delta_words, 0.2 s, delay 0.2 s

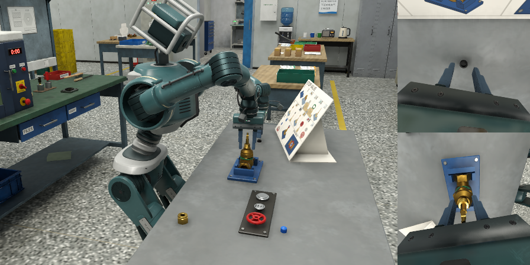R 181 508 1321, -1 100 0, -99 -1 15, 38. L 284 574 1650, -1 100 0, -28 0 -96, 42. Base. Camera 1434, 0 32 95, 100 1 0

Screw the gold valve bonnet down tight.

R right 0 ccw 49 L right 0
